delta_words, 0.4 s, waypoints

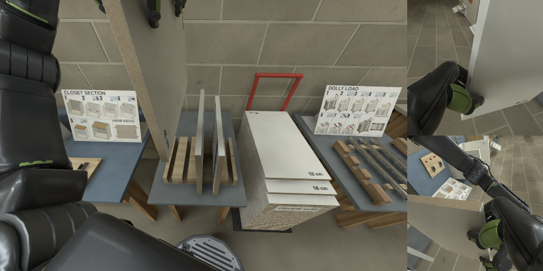R -92 25 269, 2 72 69, -100 0 3, 13, tips 16 34 124, 20 62 125, 4 62 126, -12 62 122, -28 59 110. L -84 24 499, 3 73 69, -100 0 5, 13, tips 17 -31 124, 23 -58 126, 5 -59 125, -12 -59 122, -28 -56 110. Base. Head 21 46. Camera 632, 0 72 69, 100 0 0

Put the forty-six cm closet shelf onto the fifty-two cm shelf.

R up 1 tipaway 0 close 13t503529487i500485495m500489495r501496498 L left 1 up 3 near 2 tipaway 0 close 13t501467485i496519493m499507497r501506497l500499500 B526419500
